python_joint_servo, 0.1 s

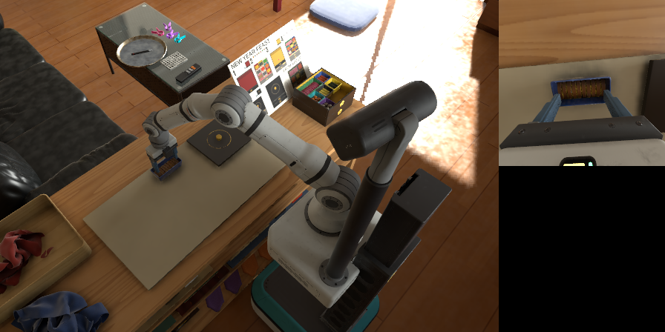R joints -21 55 77 0 48 18, 673 229 64, 1 0 -100, 4 -100 0, 82. Torso joints 494. Base. Camera -212 643 1308, 42 -41 -81, -70 -71 0
arm.servo_j([-0.358, 0.956, 1.336, -0.003, 0.837, 0.320])
arm.gripper.move(0.082)
torso.move(0.494)
base.move(0.000, 0.000, 0.000)

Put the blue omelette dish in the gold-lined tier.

arm.servo_j([-0.357, 0.965, 1.336, -0.002, 0.829, 0.319])
